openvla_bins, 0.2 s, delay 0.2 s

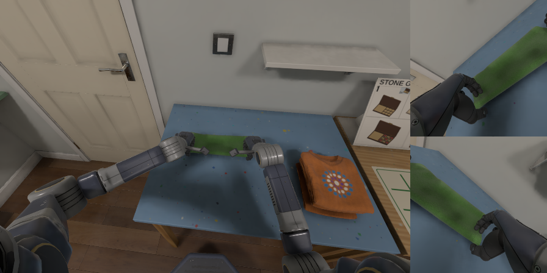R 185 73 771, 0 53 85, 4 -85 53, 32, tips 15 23 124, 24 70 126, 6 70 125, -10 40 66, -21 39 60. L -69 57 785, 2 53 85, -15 84 -52, 32, tips 15 -23 125, 24 -71 125, 6 -70 125, -10 -40 66, -21 -39 60. Base. Camera 1462, 0 -64 -77

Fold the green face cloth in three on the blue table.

128 129 129 128 128 128 83 128 128 128 128 128 128 128 128 128 128 128 128 128 128 128 128 129 129 128 128 128 86 128 128 128 128 128 128 128 128 128 128 128 128 128 128 128 128 128 128
